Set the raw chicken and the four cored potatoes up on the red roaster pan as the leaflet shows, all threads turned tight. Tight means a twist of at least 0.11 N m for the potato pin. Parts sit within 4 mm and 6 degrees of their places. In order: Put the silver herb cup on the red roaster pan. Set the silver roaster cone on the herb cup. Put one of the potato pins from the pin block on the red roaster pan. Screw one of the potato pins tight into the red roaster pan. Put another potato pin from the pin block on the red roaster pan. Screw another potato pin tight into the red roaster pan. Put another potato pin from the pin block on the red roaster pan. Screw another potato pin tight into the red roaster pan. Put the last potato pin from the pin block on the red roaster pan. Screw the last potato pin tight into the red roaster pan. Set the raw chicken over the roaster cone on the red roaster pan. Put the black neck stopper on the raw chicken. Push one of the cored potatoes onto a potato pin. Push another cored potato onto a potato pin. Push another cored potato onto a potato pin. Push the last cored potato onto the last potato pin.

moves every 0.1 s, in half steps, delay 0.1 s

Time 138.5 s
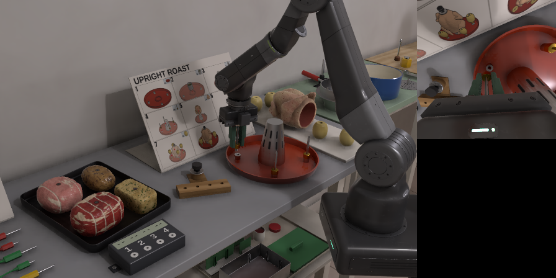C526 R530671599500600499582500558021e567542552

hold
R502500498500494500500
hold
hold
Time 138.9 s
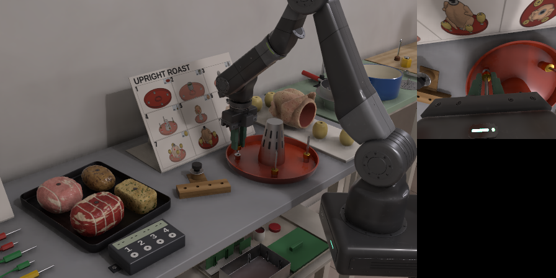C526 R530672600500600500575500567021e566543553

R502500498
R502504498
R502508496
R502510496
R502510496
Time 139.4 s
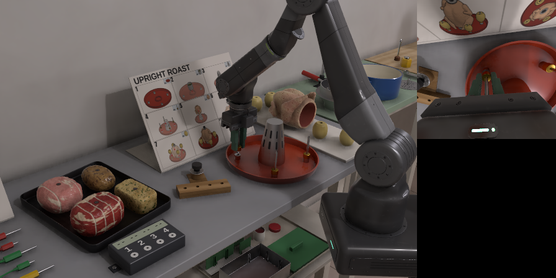C526 R530674600500600500575500567021e565543554

R502510496
R502510498
R502508498
hold
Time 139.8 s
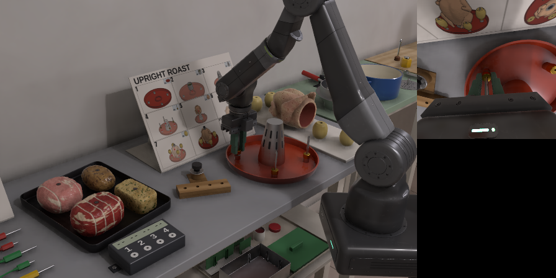C526 R530676600500600500575500567021e564544554

hold
R502502498500546500500
R500502498500594500500
R500502498500612500500
